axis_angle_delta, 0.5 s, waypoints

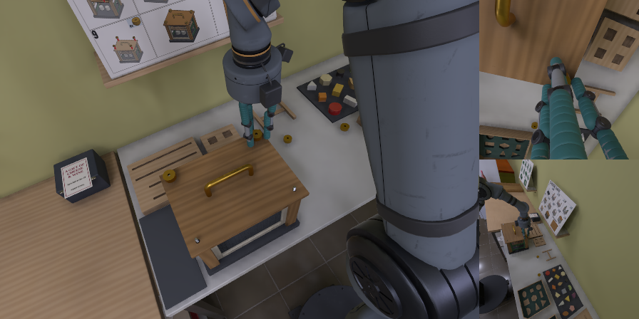R 530 100 213, -1 0 -100, 49 87 0, 34. Base. Camera 192 273 670, 53 -19 -82, -46 -89 -9

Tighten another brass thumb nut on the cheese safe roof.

position: 0.0 0.0 0.0; rotation: -0.01 -0.01 -1.00 33.0; gripper: 0.0
base: 0.0 0.0 0.0
